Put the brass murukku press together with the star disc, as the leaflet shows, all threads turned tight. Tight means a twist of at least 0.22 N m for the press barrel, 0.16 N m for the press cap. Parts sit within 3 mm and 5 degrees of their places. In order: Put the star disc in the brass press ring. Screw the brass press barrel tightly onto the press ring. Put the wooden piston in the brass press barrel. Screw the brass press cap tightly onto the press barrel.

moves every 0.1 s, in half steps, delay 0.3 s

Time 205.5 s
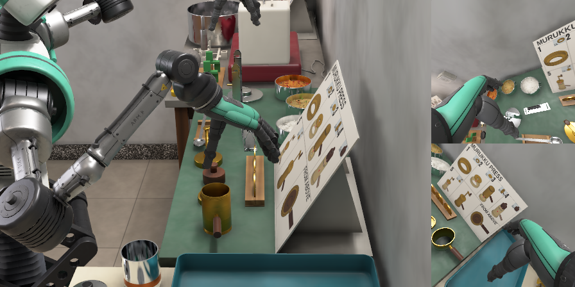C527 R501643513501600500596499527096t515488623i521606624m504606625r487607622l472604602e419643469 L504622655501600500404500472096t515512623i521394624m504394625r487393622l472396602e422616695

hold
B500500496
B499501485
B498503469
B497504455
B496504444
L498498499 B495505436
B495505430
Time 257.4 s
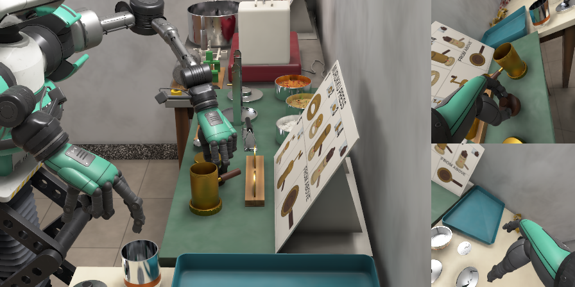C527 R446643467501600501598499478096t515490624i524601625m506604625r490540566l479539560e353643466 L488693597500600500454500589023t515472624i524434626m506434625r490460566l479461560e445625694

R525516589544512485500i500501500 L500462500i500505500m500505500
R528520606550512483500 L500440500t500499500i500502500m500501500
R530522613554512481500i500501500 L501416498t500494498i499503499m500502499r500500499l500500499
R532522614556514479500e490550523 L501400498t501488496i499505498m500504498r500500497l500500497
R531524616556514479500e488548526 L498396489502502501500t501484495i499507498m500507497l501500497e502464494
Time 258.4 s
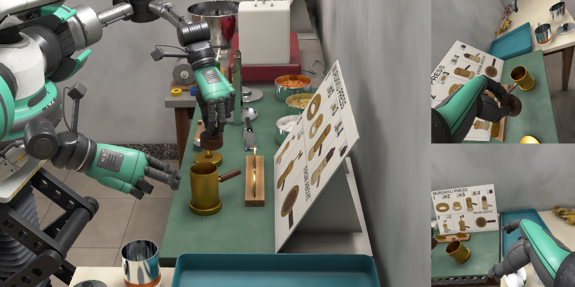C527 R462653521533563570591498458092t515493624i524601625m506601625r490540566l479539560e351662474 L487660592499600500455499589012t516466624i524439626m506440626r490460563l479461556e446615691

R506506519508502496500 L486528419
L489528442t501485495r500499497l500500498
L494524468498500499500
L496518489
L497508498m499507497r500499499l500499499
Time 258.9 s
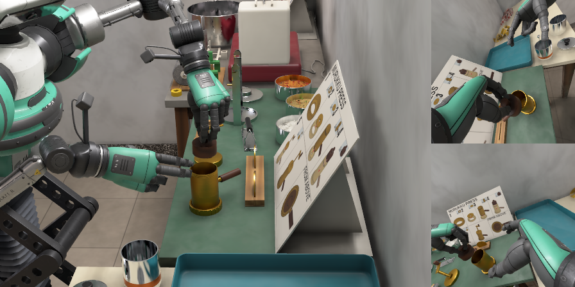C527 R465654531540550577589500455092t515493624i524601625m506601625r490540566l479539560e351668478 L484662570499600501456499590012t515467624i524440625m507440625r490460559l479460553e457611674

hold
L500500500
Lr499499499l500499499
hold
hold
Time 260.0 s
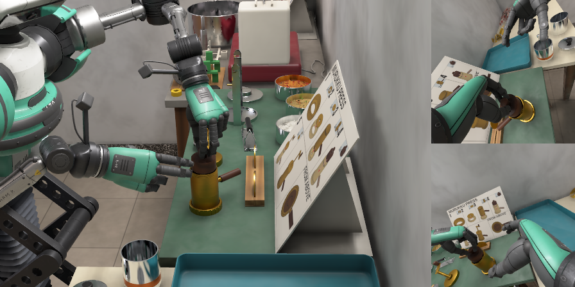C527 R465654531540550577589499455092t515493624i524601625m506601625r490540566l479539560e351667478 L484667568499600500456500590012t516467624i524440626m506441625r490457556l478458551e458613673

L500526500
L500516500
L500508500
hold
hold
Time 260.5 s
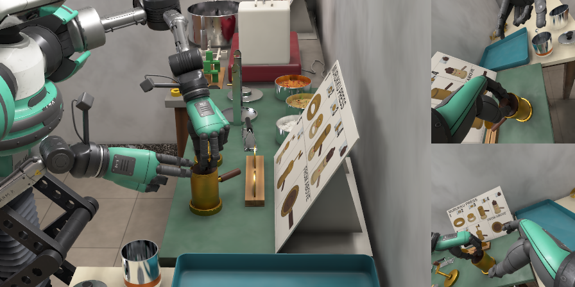C527 R465654531540550577589499455092t515493624i524601625m506601625r490540566l479539560e351667478 L484674568499600500456499590012t516467624i524440626m506441625r490457556l478458551e458616672

hold
R502506507 L500496500t500494499i499503499m500503499
R508514516 L500492500t500501500i500501500m500501500e498490503
R512526527 L500484503i500499500m500499500
R518536536 L501476508t500501500i500498500m500498500
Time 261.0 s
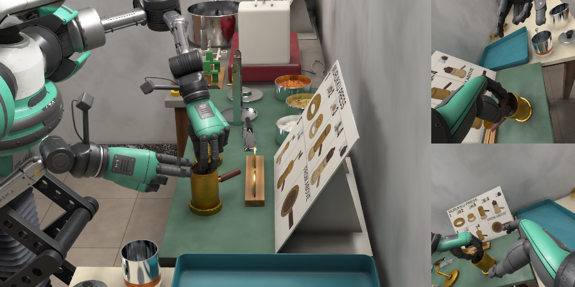C527 R466655532540550577589499455092t515493624i524601625m506601625r490540566l479539560e352668478 L484674568499600500456499590013t516468624i524440626m506440625r490457556l478458551e458617672

R522546544 L502470527t500501500i500497500m500497500
R524548551 L504470548t500502500i500497500m500497500
R523548552 L503478575500502500500t500504500i499496499m500495500r500501504l500501503
R523546550 L505486594r500501503
R519540547 L507492608r500502507l501502506e440508583
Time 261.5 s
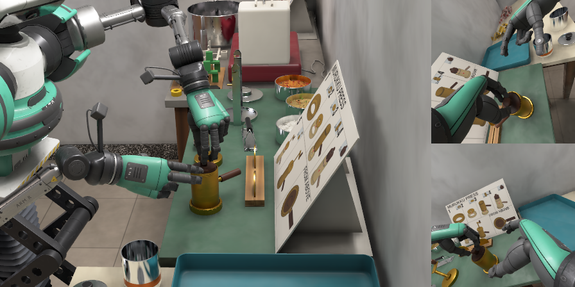C527 R471665541540550577589500455092t515493624i524601625m506601625r490540566l479539560e358674482 L485669574500600500456500590019t516470625i524434626m506437626r490457556l478458551e455614678

R520536543 L506498615r500501504l500501504
R520530540 L508496616i500501500l500500503
R518526536 L507498613502502501500r500500502l500500502
R516522532 L507498600i500501500r500500502
R514518528 L506498585r500500502
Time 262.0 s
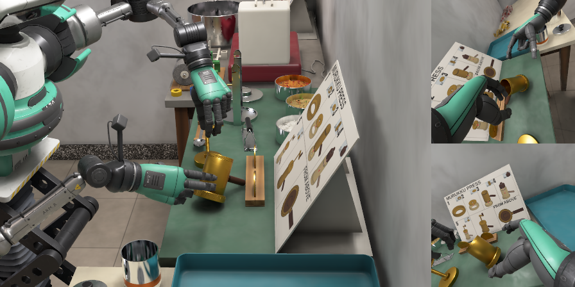C527 R478677555540550577589500454092t515493624i524601625m506601625r490540566l479539560e364684492 L487666606500600500457500590025t516473625i523432625m506433626r490459562l478460557e438618700

R510512520 L506498562r500500502l501500501
R504508511 L503500540
R502504504 L501500518t499500500
L501498506500502500500r500501501l500501501
hold
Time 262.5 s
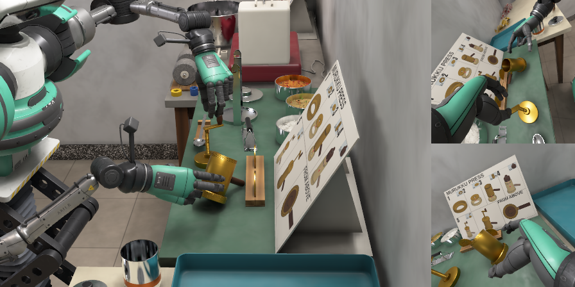C527 R480681560540550577589500454092t515493624i524601625m506601625r490540566l479539560e368688498 L488666623500600500457500590025t516473625i523433625m506433626r490459565l479460558e425622709

L500500497
hold
hold
hold
hold
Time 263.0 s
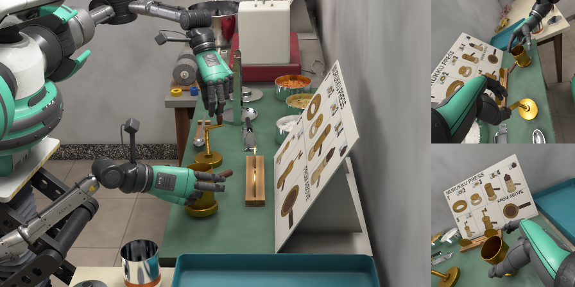C527 R481681561540550577589500454092t515493624i524601625m506601625r490540566l479539560e368688499 L488666624500600500458500591025t515473625i523433625m506433626r490460566l478461559e425622709

hold
R498502503t500503500i500498500m500498500 L498504499
R495508506t500506500i500495500m500495500 L494510498500498500500
R494514511i500495500 L492520497
R493518512t500505500i500495500m501495500 L494532498
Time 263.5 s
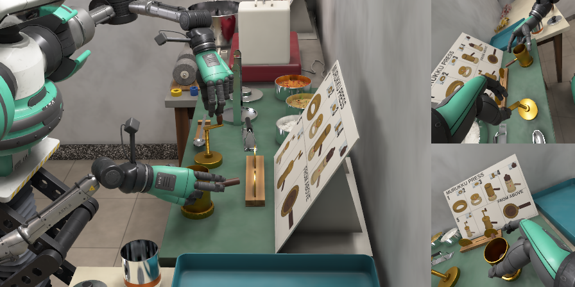C527 R480681561540550577589500454090t515495624i524599625m506600625r490540566l479539560e368688499 L488667624500600500458500591025t515473625i523433625m506433626r490460566l478461559e425622709

R494516511i500496500m501495500 L497540498
R497510508t500509501i500496501m500496500r500500499l500500499 L497540498
R499504504t500501500i500499500m500498500r499500500l501500500 L498530499
R499502502i500499500m500499500l501500500 L500518500
Rl500500501 L499510502
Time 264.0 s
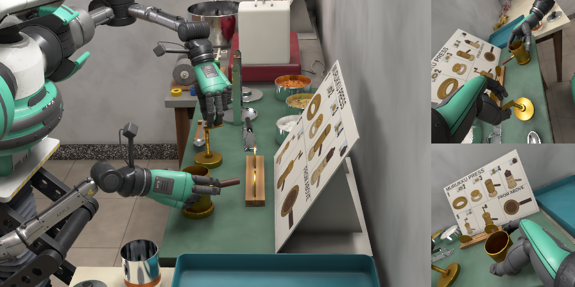C527 R479685563540550577589500454076t515502624i524592626m507593625r490540566l479539560e366690501 L486675623500600500457500590025t515473625i523433625m506433626r490460566l478461559e424624709

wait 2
Rr501500500
Rt500503500i500498500m500497500 Lt500497500i500502500m500504500
R502498501t500509500i500493500m500492500 Lt500494500i500505500m500506500
R502498504t500513500i500489500m500488500
Rt500512500i500489500m500488500e504498495 Lt500495500i500505500m500506500
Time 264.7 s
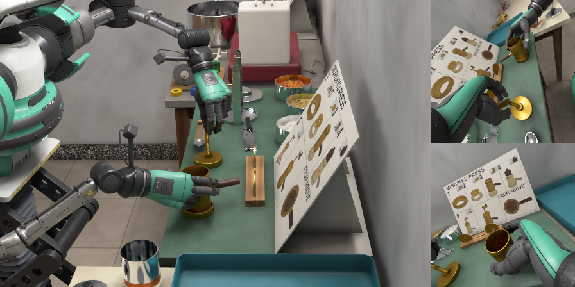C527 R479685564540550577589500454074t515502624i524591626m507592625r490540566l478539560e365690501 L486678623500600500457500590024t515473625i523433625m506434626r490460566l478461559e424624709

R500502500t500511500i500489500m500488500 Lt500495500i500505500m500506500
R500506500t500506500i500498500m500497500l500500499 Lt500495500i500505500m500506500
R500510500t501523497i499492499m499491498r500500497l500500498 Lt500500499i500505500m500501499
R499514502t502538491i498485497m499484495l501500497 L500500500t500496499i500501500m500503498
R500518500t502542488i498482496m499481494 Lt501491497i499502498m500505497r500500499l501500499
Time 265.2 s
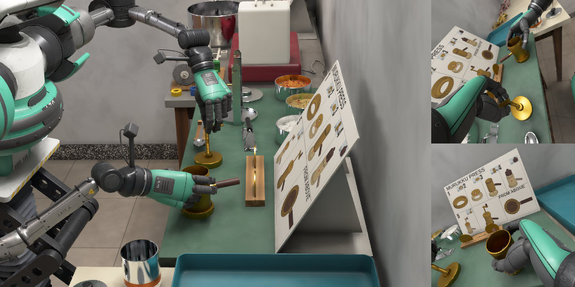C527 R479685564540550577589499454055t516510625i524580626m507581626r490540566l479539560e366690501 L486678623500600500457500590011t515467625i524440626m506441627r490460566l478461559e424624709

R500522500t501543487i498479496m499478494r500500497l501501497 Lt501486496i499504498m500507497r500500497l501500497
R501524498 Lt502486496i499505498m499508497
Rr500500497l500500498 Lr500500497
Rt500542487r499500497l500500498 Lr500500497l501499497
Lt501487496
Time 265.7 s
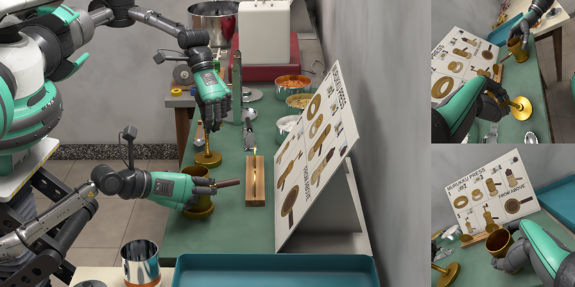C527 R479686564540549577589498455052t519514624i525580625m507581625r491540562l479539556e365689501 L486678623500600500457500590010t515466624i523441625m507441626r490460564l479461558e424624709

Rm498478494r500501497l500501498 Lm500507497r500500497
Lr500500497l500500498
hold
Rr499501498l500501498 L504500498
L507500498r500499498l500499498
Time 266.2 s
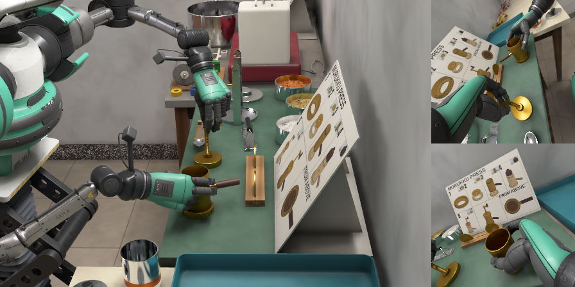C527 R479687564540549577589498455052t520514624i525580625m508581625r490541558l479540553e365689501 L486678623500600500457500590009t515466625i523441625m506442626r490460560l479460554e424624709

hold
Rr500502499
Lt500487496r499499499l500499499
hold
L502496497
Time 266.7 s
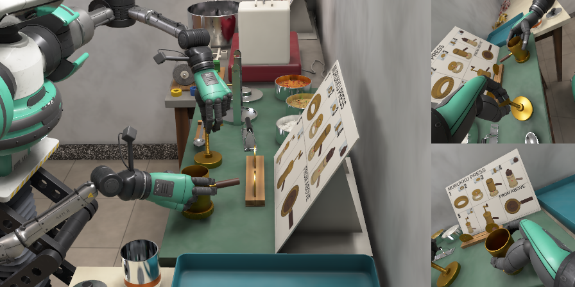C527 R479686564540549577589498455052t520514624i525580625m508581625r490542556l478541551e365689501 L486678623500600500457500590009t515466625i523441625m506442626r491459557l479459551e425624709

L502488497r500498499
L503470492
L501448486
L500424473e519474492
L499404462
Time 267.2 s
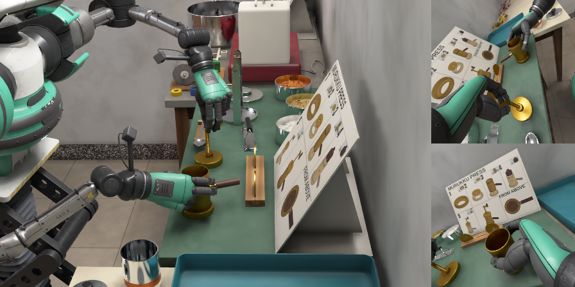C527 R479687564540549577589498455052t520514624i525580625m508581625r490543556l478541551e365689501 L486676623500600500457500590009t515466625i523441625m506442626r490458556l478458551e425624709

L500396450
L497402440
L495418426
L493440412
L494466398
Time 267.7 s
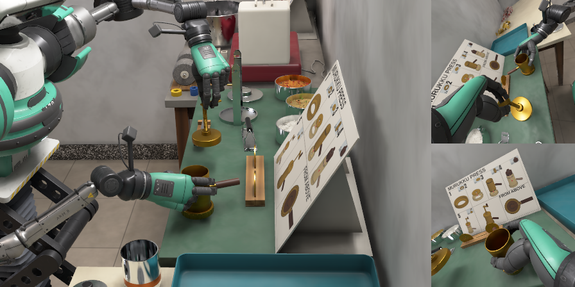C527 R479686564540549577589498455052t520514624i525580625m508581625r490543556l478541551e365690501 L485651611500600500457500590009t515466625i523441625m506442626r490457556l478458551e433616703

L494486385e561460423
L491504383e556466419
L490516387e550476417
L493526402500498500500e541482423
L497530425
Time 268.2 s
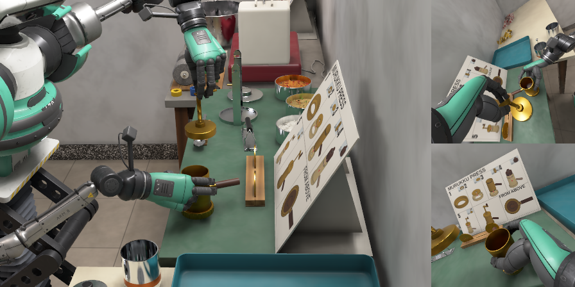C527 R479686564540549577589498455052t520514624i525580625m508581625r490543556l478541551e365690501 L483642586500600500457500590009t515466625i523441625m506442626r490457556l478458551e449606685

L497528450
L500524477
L502512491
hold
L503500500
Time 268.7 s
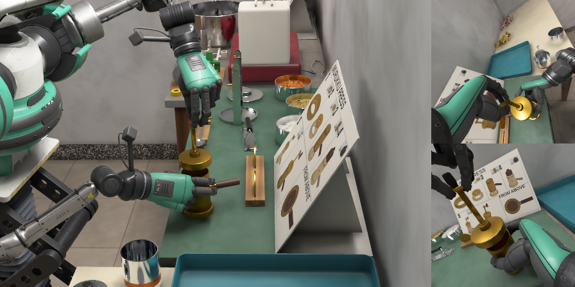C527 R479687564540549577589498455052t520514624i525580625m508581625r490543556l478541551e365689501 L481649565499600501457499590009t515466625i523441625m506442626r490457556l478458551e456604670

hold
hold
L503500500
hold
hold
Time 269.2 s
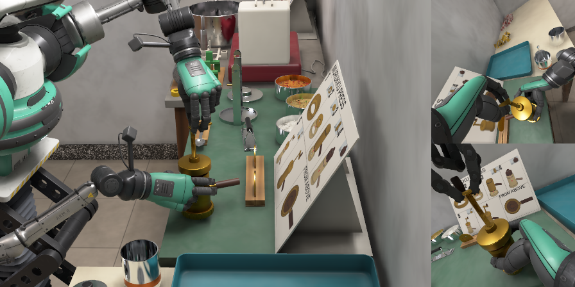C527 R479687564541549577589498455052t520514624i525580625m508581625r490543556l478541551e365689501 L481649565500600500457500590009t515466625i523441625m506442626r490457556l478458551e457604670

hold
L503502500
L502508501497500500500
L502514501496500502500
L503518502
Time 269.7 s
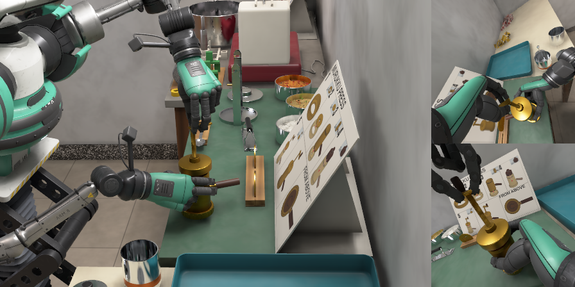C527 R479687564541549577589498455052t520514624i525580625m508581625r490543556l478541551e365689501 L481650565500600500457500590009t515466625i523441625m506442626r490457556l478458551e457604670

L503516502499500502500
L503512500
hold
hold
L501502496503526500500
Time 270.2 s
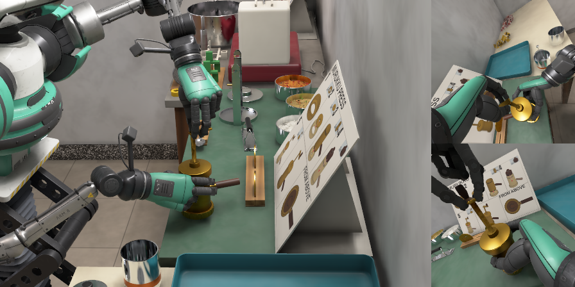C527 R479687564541549577589498455052t520514624i525580625m508581625r490543556l478541551e365689501 L480654566499600498457501590009t515466625i523441625m506442626r490457556l478458551e457607672

L500502493504554498500
L502502491503576500500t499487496m500505498
L502502491500590500500e522540461
L500502490499598502500e524538445
L500502490499600502500e523534430
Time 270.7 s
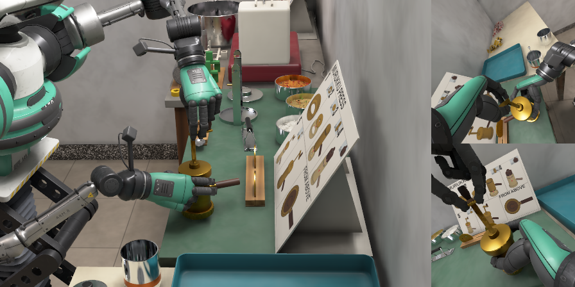C527 R479687564541549577589498455052t520514624i525580625m508581625r490543556l478541551e365689501 L480654565500600500482500598009t515466625i523441625m506442626r490457556l478458551e459612669

L498502489499600502500e521524413
L497502490500598500500e514512405
L498502493500584500500e508504413
L498500493502564501500
L499500494502536501500
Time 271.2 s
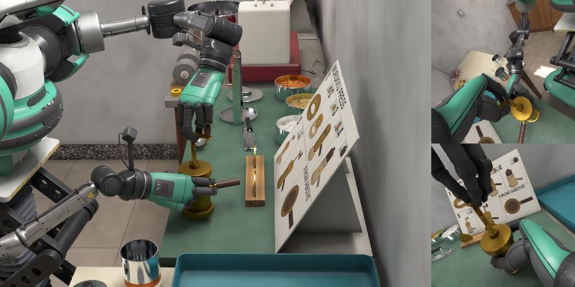C527 R479687564541549577589498454051t520514624i525579625m508581625r490543556l478541551e365690501 L480654563500600500573500568009t515466625i523442625m507442626r490457556l478458551e464619650

hold
L501502498501502498500
hold
Lt500490497i500503499m499504498
L502494494t500497499i500501499m500501499
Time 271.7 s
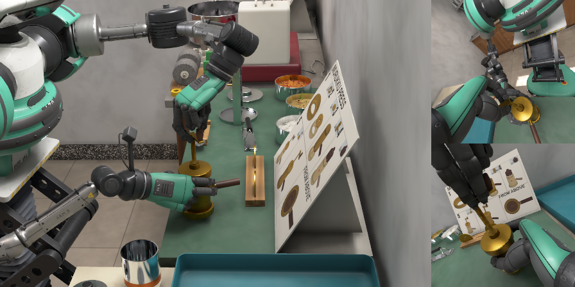C527 R479687564541549577589498454051t520514624i525579625m508581625r490543556l478541551e365690501 L479654563499600500590501543009t515467625i523442625m507442626r490457556l478458551e464619640

L505486494t500501500i500499500m500499500
L510480487i500498500
L516478479501498498500t499501500i500498500m500498500
L512488464501488498500t500504500i500495500m500494500r500501502l500501501
L501496453501478498500t500508500i500491501m500490500r500503503l500502505
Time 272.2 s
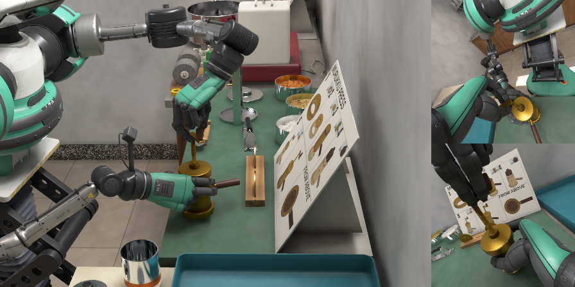C527 R479687564541549577589498454051t520514624i525579625m508581625r490543556l478541551e365690501 L480651562499600500590501543011t515468625i524441625m507441626r490457556l478458551e464618638

L475500454500470500500i500493501r500502506l500501504e499492504
L452500464500466500500i500496500r500501504l501502504
L442500487500464500500t500500499r500500503l501501504
L442502511500464500500r500500502l501501504
L454502535500462500500t501498499r500500502l500499503
